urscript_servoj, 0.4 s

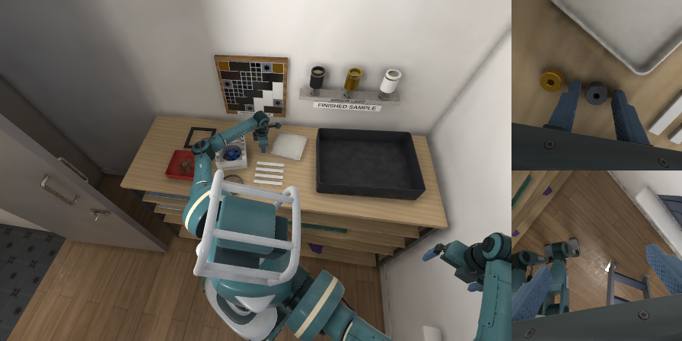R joints -2 116 18 99 119 -100 16, 362 -441 283, 0 0 -100, 0 -100 0, 110. L joints 65 54 -63 76 -106 93 156, 522 397 17, 0 1 -100, -68 -74 0, 37. Torso joints 373. Base. Camera -67 -175 1055, 37 41 -84, 66 -75 -7
servoj([-0.0363, 2.0270, 0.3125, 1.7217, 2.0698, -1.7441, 0.2776]) # right
rq_move(0) # right
servoj([1.1409, 0.9463, -1.0984, 1.3285, -1.8428, 1.6259, 2.7149]) # left
rq_move(169) # left
set_torso([0.373])
set_base([0.000, 0.000, 0.0000])

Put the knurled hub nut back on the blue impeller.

servoj([-0.0382, 2.0283, 0.3133, 1.7210, 2.0704, -1.7433, 0.2774]) # right
servoj([1.1364, 0.9432, -1.0999, 1.3222, -1.8450, 1.6193, 2.7123]) # left
rq_move(255) # left
set_base([0.000, 0.000, 0.0001])
